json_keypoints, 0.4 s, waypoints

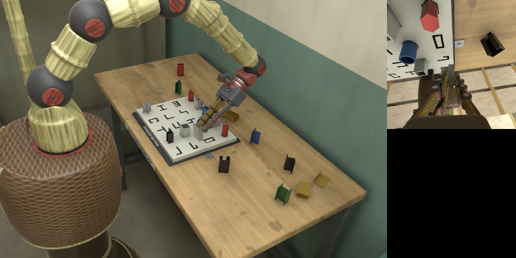R 518 -34 119, -72 -15 -67, 11 -99 11, 15. Base. Camera 70 -939 876, 32 72 -61, 93 -37 4
{"arm": {"points": [604.4, -16.2, 199.4, 515.7, -17.2, 116.7, 519.5, -51.8, 120.5]}, "base": [0.0, 0.0, 0.000]}

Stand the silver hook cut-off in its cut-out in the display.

{"arm": {"points": [602.0, -19.7, 166.8, 507.0, -20.7, 92.8, 509.6, -40.8, 92.5]}, "base": [0.1, -0.3, 0.000]}
